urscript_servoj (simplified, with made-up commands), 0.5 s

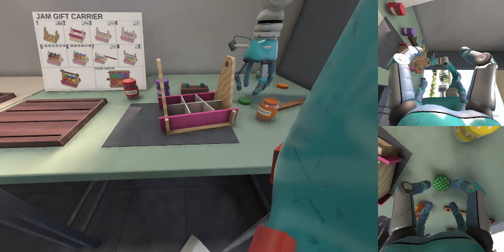R joints 74 119 -101 133 -91 58 -14, 245 -487 39, -1 0 -100, -75 -66 1, 55, tips 0 -34 123, 34 0 123, 0 34 123, -34 0 123. L joints 30 24 -27 124 77 -44 -160, 388 -19 215, 18 -98 -1, 70 12 71, 91, tips 0 52 123, 52 0 123, 0 -52 123, -53 0 123. Torso joints 396. Base. Head -49 38. Camera 134 -65 184, 52 -60 -61, -75 -66 0
right: servoj([1.2964, 2.0736, -1.7627, 2.3224, -1.5870, 1.0185, -0.2423])
right: rq_move(144)
right: set_thumb([0.000, -0.034, 0.123])
right: set_index([0.034, 0.000, 0.123])
right: set_middle([0.000, 0.034, 0.123])
right: set_ring([-0.034, 0.000, 0.123])
left: servoj([0.5191, 0.4168, -0.4690, 2.1625, 1.3501, -0.7703, -2.7867])
left: rq_move(71)
left: set_thumb([0.000, 0.052, 0.123])
left: set_index([0.052, 0.000, 0.123])
left: set_middle([0.000, -0.052, 0.123])
left: set_ring([-0.053, 0.000, 0.123])
set_torso([0.396])
set_base([0.000, 0.000, 0.0000])
set_head([-0.8506, 0.6552])

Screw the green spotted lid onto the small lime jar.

right: servoj([1.2792, 2.0578, -1.7757, 2.3190, -1.6116, 0.9947, -0.2266])
right: rq_move(143)
left: set_thumb([0.000, 0.053, 0.123])
left: set_middle([0.000, -0.053, 0.123])
